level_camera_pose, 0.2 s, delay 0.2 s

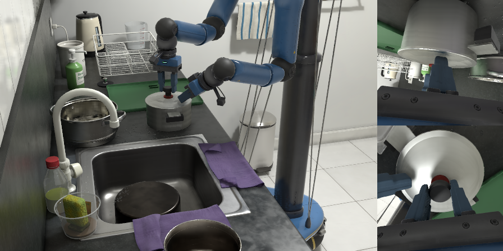R -82 592 1580, 0 100 0, -95 0 32, 37. L -28 615 1539, -63 63 45, -59 -1 -81, 0. Base. Camera 1630, 0 43 90, 100 1 0
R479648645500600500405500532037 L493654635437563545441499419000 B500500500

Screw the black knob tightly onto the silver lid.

R479648645500600500405500532052 L493656635438564545441500419000
